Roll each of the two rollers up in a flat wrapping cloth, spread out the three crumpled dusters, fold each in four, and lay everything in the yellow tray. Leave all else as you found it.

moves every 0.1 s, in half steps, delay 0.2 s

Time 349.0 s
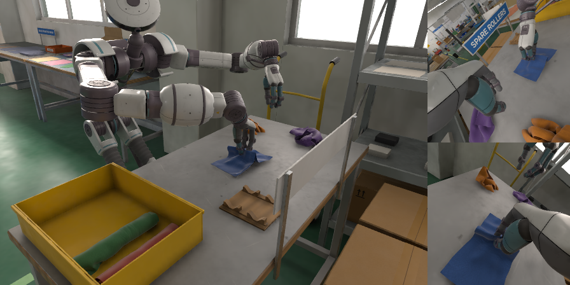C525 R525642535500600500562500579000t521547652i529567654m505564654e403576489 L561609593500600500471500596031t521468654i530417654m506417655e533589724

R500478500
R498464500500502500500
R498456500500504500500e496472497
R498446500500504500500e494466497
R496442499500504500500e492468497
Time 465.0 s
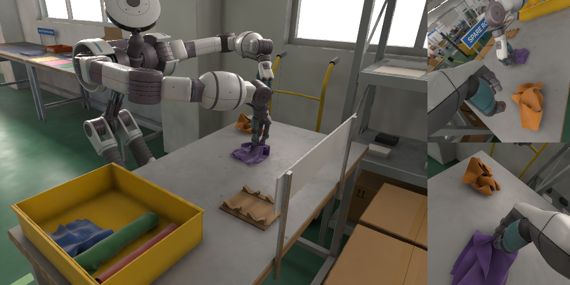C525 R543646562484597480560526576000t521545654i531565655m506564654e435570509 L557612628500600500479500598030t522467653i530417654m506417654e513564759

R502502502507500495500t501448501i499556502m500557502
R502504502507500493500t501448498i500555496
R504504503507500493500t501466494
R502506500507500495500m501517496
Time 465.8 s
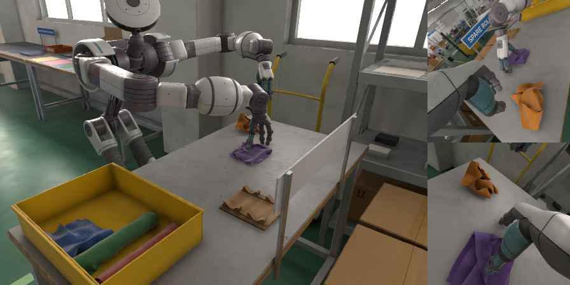C525 R544648563490599488561515577119t522487652i530624655m506633654e432575506 L557612628500600500479500598030t522467653i530417654m506417654e513564759

Rm499495502
Rm500494502
hold
Rm500497501
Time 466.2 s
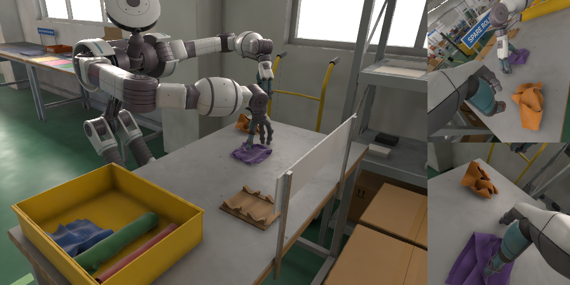C525 R544648563491599489561515578119t522486652i530626655m506633654e431575506 L557612628500600500479500598030t522467653i530417654m506417654e513564759

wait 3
Rm500499500
R502500500502500498500
R505496505507500495500
R509486509509500493500
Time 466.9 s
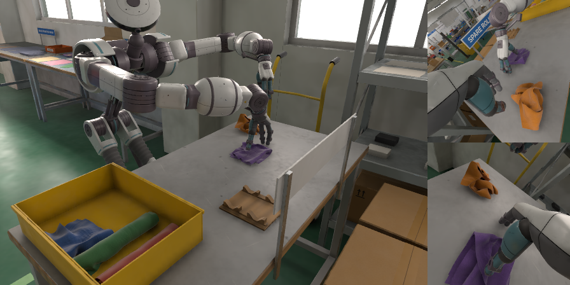C525 R544648563491599489561514578119t522486652i530626655m506630655e431575505 L557612628500600500479500598030t522467653i530417654m506417654e513564759

R511472510511500491500e495500495
R511460508511500491500m500501500
R510450501509502493500
R504448499505504495500
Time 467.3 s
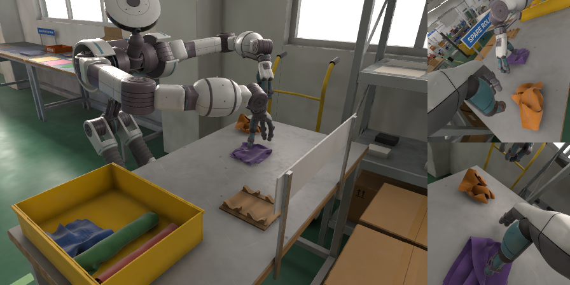C525 R546644565496600496562506578119t522486652i530627655m506630655e430577505 L557612628500600500479500598030t522467653i530417654m506417654e513564759

R503446494503508496500
R501448492502508498500e491470493
R499454490502508500500e489468492
R499462492502508500500
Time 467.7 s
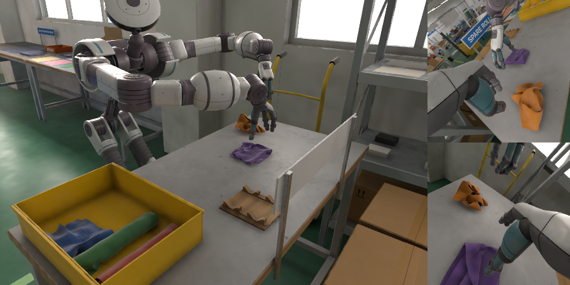C525 R547634565500600499564501577119t522486652i530627655m506630655e428574503 L557612628500600500479500598030t522467653i530417654m506417654e513564759

R499474494
R501482496500502500500
R500492498
hold
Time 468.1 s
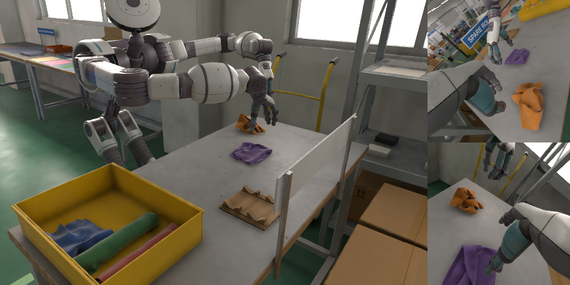C525 R547625563500600500568500573119t522486652i530627655m506630655e426569502 L557612628500600500479500598030t522467653i530417654m506417654e513564759

hold
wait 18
R498502498500506500500t500507502i500499500m500498500
R495504493500510500500t500510502i500496501m500495500
R491504489500514500500t500512501i500494500m500492500
